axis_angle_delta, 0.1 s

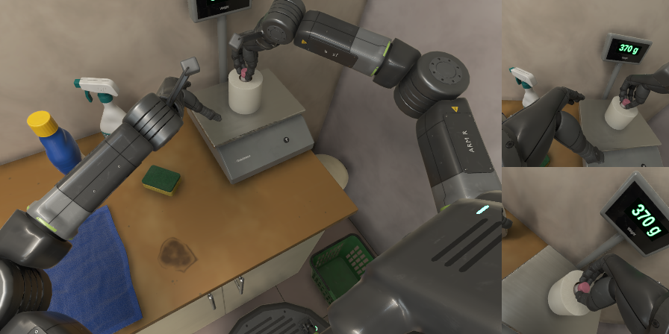R 676 -181 211, 1 0 -100, 100 9 1, 16, tips 16 29 125, 21 60 126, 4 61 125, -12 54 122, -28 56 109. L 596 -22 247, 14 -70 -70, -98 -17 -2, 96, tips 15 16 121, 20 -106 124, 4 -110 123, -13 -111 120, -28 -108 100. Camera 112 154 738, 46 -31 -83, -50 -86 5

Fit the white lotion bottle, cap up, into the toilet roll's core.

right position: 0.0 0.0 -0.1; gripper: 2.0; thumb: 0.0 -0.2 0.0; index: 0.0 0.2 0.0; middle: 0.0 0.3 0.0; ring: 0.0 0.3 0.0; little: 0.0 0.3 0.0
left position: 0.0 0.0 0.0; thumb: 0.0 0.1 0.0; index: 0.0 -0.3 -0.2; middle: 0.0 0.0 0.0; ring: 0.0 0.0 0.0; little: 0.0 0.1 0.0
